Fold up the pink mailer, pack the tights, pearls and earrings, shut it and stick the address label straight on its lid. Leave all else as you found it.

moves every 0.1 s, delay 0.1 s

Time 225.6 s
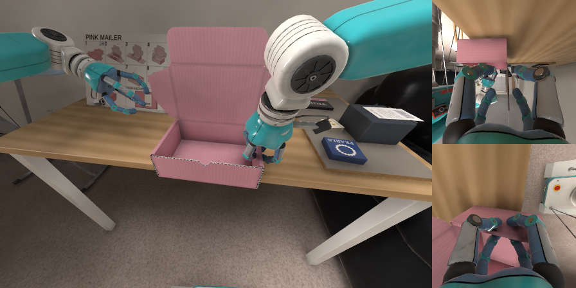C540 R522559308499596528421516441012t500486619i515500619m500512617r489500617e592487285 L447543342583553483478560577050t500532623i531500623m500468623r469500623e399507280 E502540

L522514494500501498500
L513509481499499499500
L501502470500496500500
L497499466500493500500
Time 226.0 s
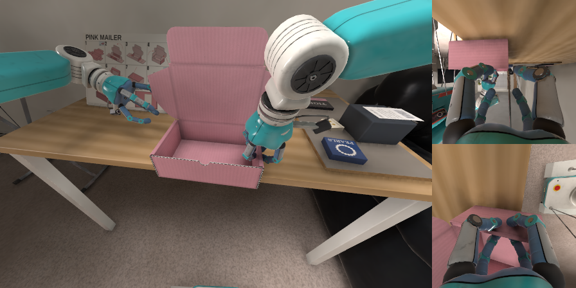C540 R522559308499596528421516441012t500486619i515500619m500512617r489500617e592487285 L453548337585550483479561577050t500532623i531500623m500468623r468500623e396515273 E502540

L500498468500491500500e470519461
L505497474500490500500
L510497477500489500500
L515495483500489500500r502500499
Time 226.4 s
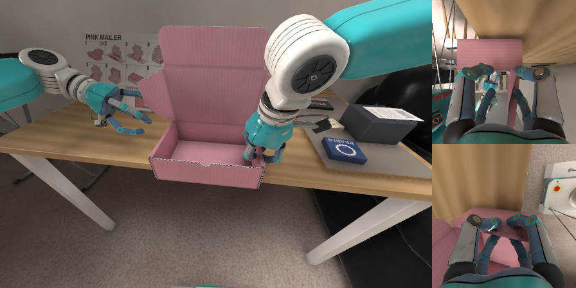C540 R522559308499596528422517440012t500486619i515500619m500512617r488500617e593487285 L454547326586551496468560573050t500532623i531500623m500468623r467500624e385522257 E502540

L519493487500488500500
L523492492500488501500r502500499
L525492496500488501500r501500500
L527493500500488500500
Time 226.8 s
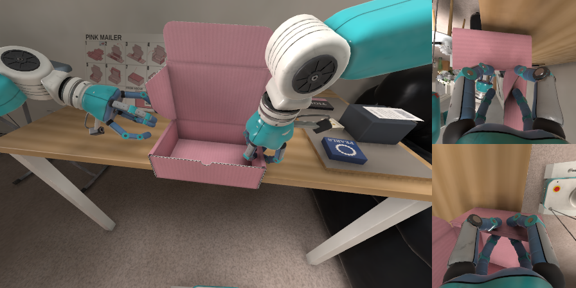C540 R522559308499596528421517441012t500486619i515500619m500512617r488500617e593487285 L462545321584552511454560566050t500532623i531500623m500468623r470500622e384525251 E502540

L527493503500488500500
L525495506500489500500r497500501
L521497507500490500500
L513498505r495500502
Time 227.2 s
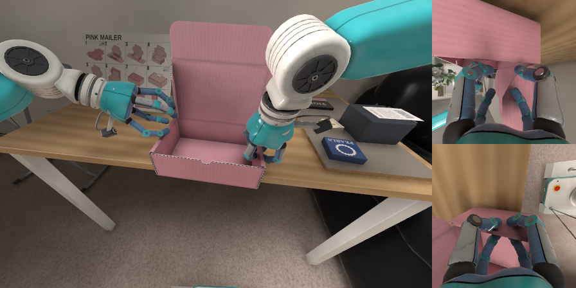C540 R522559308499596528421516441012t500486619i515500619m500512617r489500617e593487285 L472543323581552526443560557050t500532623i531500623m500468623r472500622e388528252 E502540

L502498501r494500502
L483501494500507500500r494500502
L465503490501514500500
L455506503501519500500r496500501
